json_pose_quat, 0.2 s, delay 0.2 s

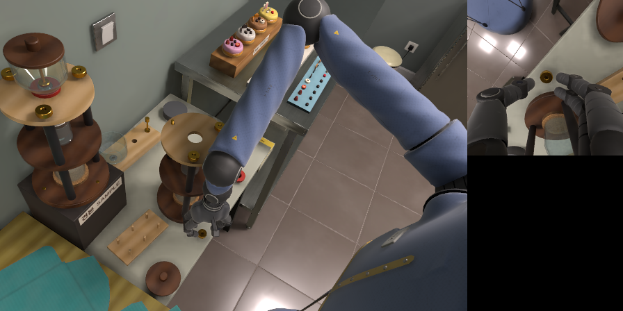R 561 62 796, 5 -5 -100, 65 76 0, 38, tips 0 -31 176, 15 30 178, -15 29 178. Camera 298 517 1816, 29 -56 -77, -75 -64 18
{"arm": {"position": [0.561, 0.062, 0.796], "rotation": [0.034, 0.345, 0.938, -0.013], "gripper": 0.038, "thumb": [0.000, -0.031, 0.176], "index": [0.015, 0.030, 0.178], "middle": [-0.015, 0.029, 0.178]}}

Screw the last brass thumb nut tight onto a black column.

{"arm": {"position": [0.561, 0.063, 0.772], "rotation": [0.037, 0.345, 0.938, -0.007]}}
